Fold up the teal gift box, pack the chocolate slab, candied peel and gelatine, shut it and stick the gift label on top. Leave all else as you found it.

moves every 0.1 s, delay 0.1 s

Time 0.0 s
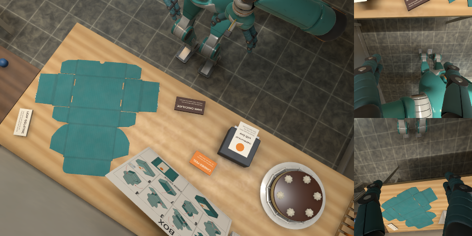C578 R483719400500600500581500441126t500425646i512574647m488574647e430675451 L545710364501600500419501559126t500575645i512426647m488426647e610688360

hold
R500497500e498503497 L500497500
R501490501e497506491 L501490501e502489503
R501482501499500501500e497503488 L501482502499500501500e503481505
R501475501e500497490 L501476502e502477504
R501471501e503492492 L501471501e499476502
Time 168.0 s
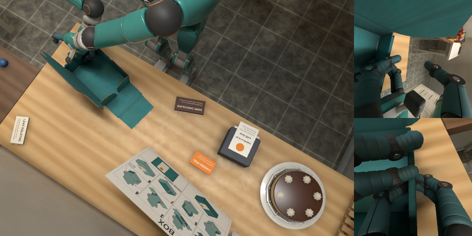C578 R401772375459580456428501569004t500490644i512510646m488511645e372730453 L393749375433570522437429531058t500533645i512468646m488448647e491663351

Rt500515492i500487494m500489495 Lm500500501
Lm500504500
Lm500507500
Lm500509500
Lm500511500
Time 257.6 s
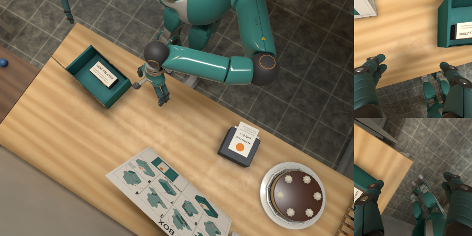C578 R395746420496600499494501600125t500428645i512571647m488571647e384701491 L476742331486599490437500578115t500567645i512435647m488435646e555687325

R488479468488499486500t500511500i500489500m500489500 L450508523497497502500t500511498
R488479468488499486500t500508500i500490500m500489500 L450507522497496503500i500494498
R489478469487499486500t500506500i500490500m500489500 L451507522497496503500
R489478469487499486500t500505500i500490500m500489500 L452507522497496503500
R489480468488500486500t500505500i500490500m500496500 L452507522497496503500
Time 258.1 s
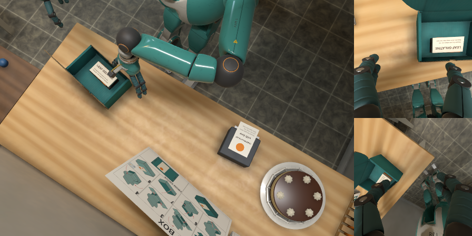C578 R389734402521595477496525597092t500444646i512554647m488552647e384703484 L450747343483597484432500573126t500579643i512422645m488422644e527692328

R489480468488500486500t500507500i500497500m500496500 L452508522497496504500
R489480468487500486500t500508500i500496500m500496500 L453510521497497504500
R489479468487499486500t500499500i500499500m500497500 L457516520497497503500
R489480469488499487500t500502500i500494499m500493499 L472531513
R489480468488500487500t500502500i500499500m500499500 L488542505
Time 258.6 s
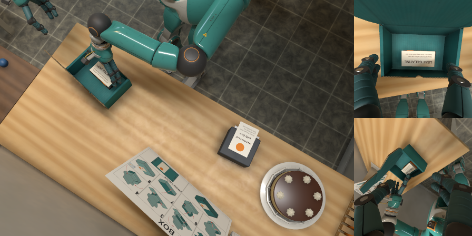C578 R383721383547576455505548587080t500449646i512546647m488545647e386704471 L425756355480595477427501569126t500579643i512422644m488422644e505697339

R489480467488500486500i500498500m500498500 L499531500
R490481470488500487500t500509500i500494500m500495500 L501510499500500501500
R494488482492500492500t500501500i500501500m500501500 L500500500
R498497494
hold
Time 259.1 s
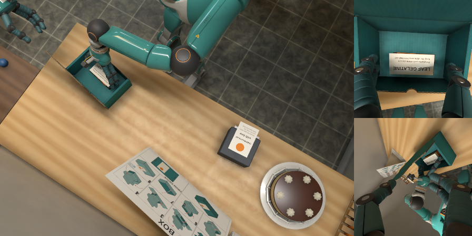C578 R379714371559558445514560579070t500455646i512543647m488542647e389702458 L424764355479595477427500569126t500579643i512422644m488422644e505702339

hold
hold
hold
R512509484501500500500 L500516499
R525517469501500499500 L500531499
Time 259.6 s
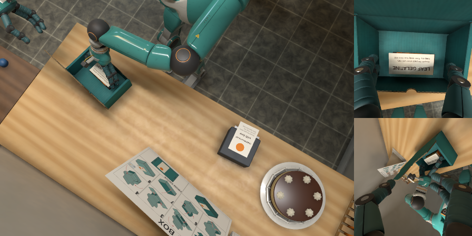C578 R381715368559559445514560579075t500453646i512546647m488545647e390702456 L424766355479595477427500569126t500579643i512422644m488422644e505703339

R529520465498499498500 L500534499
R526517471493498497500t500499500i500501500m500502500 L499524498
R523516478489497497500 L499513500
R520515483486496497500t500500499i500500499m500499500
R512509489486494502500t500505500i500496500m500495500 Lm500504502
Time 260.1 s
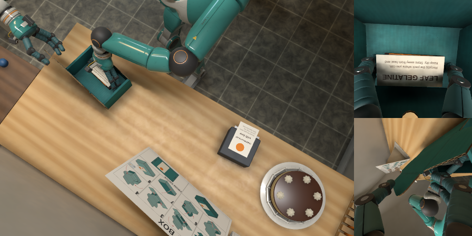C578 R394724354564548440513570570076t500453646i512546647m488546647e395713450 L423776355479595476428502569126t500579643i512422644m488418643e504708341

R506502495487492507500t500503500i500497500m500497500
R502498500487492510500t500510500i500492500m500493500 Lm500506503
R502500501487492511500t500502500i500498500m500498500
R502500502487492511500t500507500i500495500m500494500 L502505499m500506503
R503500502488492511500t500501500i500499500m500499500 Lt500500499m500507503
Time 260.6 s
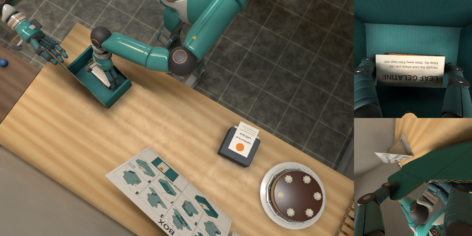C578 R396725353565545439490585552064t500460646i512541647m488540647e395716451 L423776355480595476428502569126t500580643i512422644m488419643e503708341

R503500503488491512500t500499500
R504500504488491513500t500501500i500497500m500499500 Lm500508503
R503501504489491513500t500507499i500495500m500495500 Lm500508503
R502501505489491513500t500516498i500489499m500489499 Lt500500501
R501501506488491514500t500527493i500480496m500481496 Lm500508504
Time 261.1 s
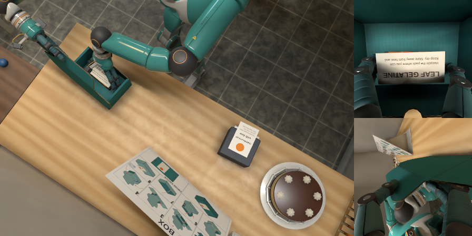C578 R399726355565548441464588531059t500462646i512540647m488535646e394718453 L424776355480595476428503569126t500580642i512422644m488421643e503708341

R500502506489490515500t500535488i500471493m500475493
R500504504493490516500t500529490i500475494m500481495
R500506503496490517500t500519494 Lm500508503
R500507503499491518500t500505499i500496500m500501501 Lm500509503
R500507503501491518500t500492504i500506503m500510504
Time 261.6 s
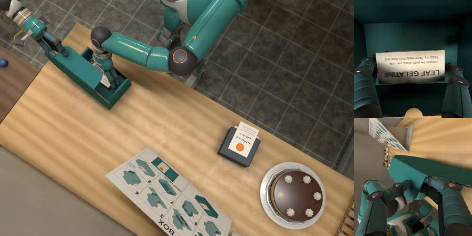C578 R400728357559560446436576514009t500488639i512516642m488511641e393716454 L424776355480595476428503569126t500580643i512422644m488421644e503708341

R500506502503492518500t500482506i500513505m500518506
R499505501506493517500t500484505i500511504m500513504 Lt500499500m500509504
R499505501508497517500t500485504i500513503m500509502
R499505500509500517500t500490502i500510502
R498505501510503516500i500509501
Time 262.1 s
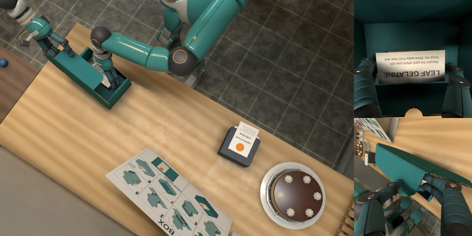C578 R399731359542581459415551515044t500467646i512528647m488528646e393707451 L424776355480595476428503569126t500580643i512422644m488420643e503708341

R498504501509504515500i500507501 Lm500510505
R499503501505503510500t500499500i500501500m500499500
Rt500508498i500494498m500496499 Lm500511505
Rt500510498i500492498
R499501499501500500500t500510498i500492498m500496499
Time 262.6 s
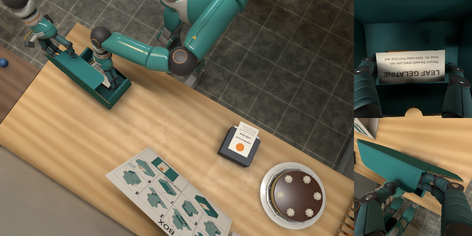C578 R399732360528589464410538522043t500467645i512528646m488526646e393704450 L424776355480595475428503569126t500580643i512422644m488421644e503708341

Rt500509498i500495499m500497499
Rt500501501i500504501m500504501 Lm500511504
Ri500505501
R498501500501501501500t500496501i500508501m500509501
R497500499504503506500
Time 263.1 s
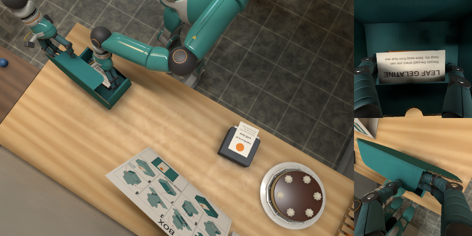C578 R398731360528589465410537522044t500468646i512529646m488529646e393703449 L424776355480595475428503569126t500580643i512422644m488421644e503708341

R495499499508505512500t500496500i500505500
R495498499510506515500t500495500i500508500m500505500e507486486
R494498499510506516500t500496500i500506500m500505500 Lm500511504
R494499498509504515500t500494499i500507500m500507500
R493498498509501513500t500495499
